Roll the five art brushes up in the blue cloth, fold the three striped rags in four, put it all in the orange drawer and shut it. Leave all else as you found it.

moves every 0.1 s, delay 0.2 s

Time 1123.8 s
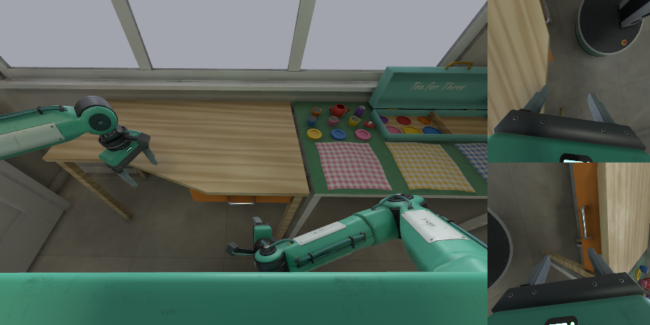C552 R512667307487579560499439579075e608621302 L424626339513599494458500409079e349558281 E500552

R504498496
R502499498499500500500
hold
R501499499
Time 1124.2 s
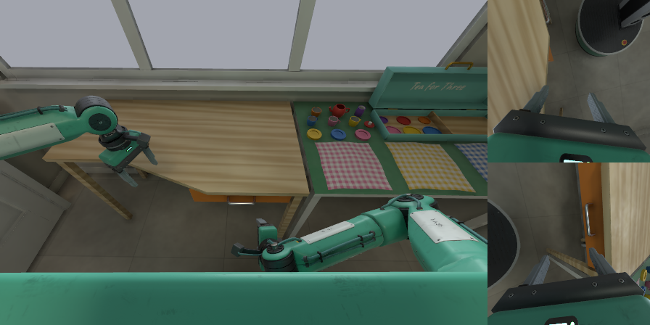C552 R514666305486581557499442582080e610620301 L424626339513599494458500409079e349558281 E500552

hold
hold
hold
hold
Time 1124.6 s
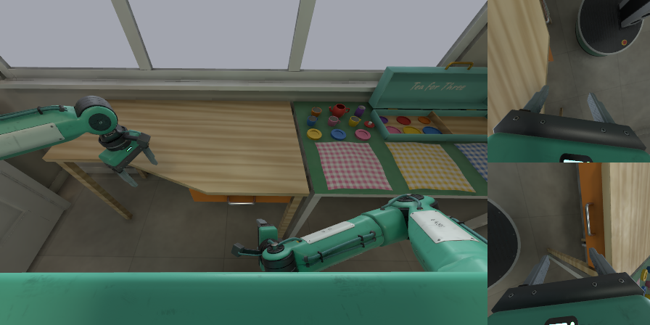C552 R514666305486581557499442582080e610620301 L424626339513599494458500409079e349558281 E500552

hold
hold
hold
hold
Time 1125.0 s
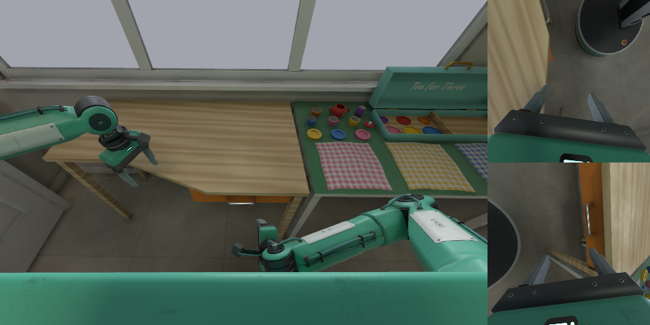C552 R514666305486581557499442582080e610620301 L424626339513599494458500409079e349558281 E500552

done
